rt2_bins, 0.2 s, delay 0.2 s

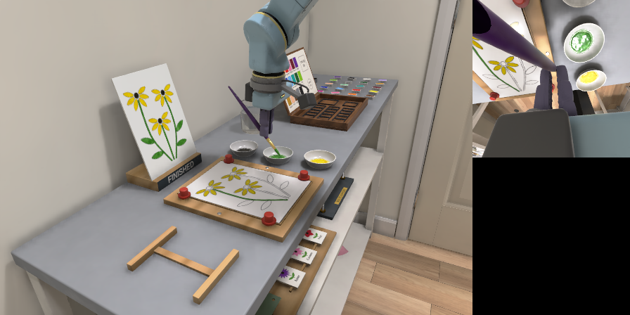R 600 72 95, 8 -1 -100, 0 -100 1, 7. Camera 304 664 355, 48 -76 -44, -86 -51 -5

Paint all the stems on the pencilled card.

0 110 157 124 128 128 128 255
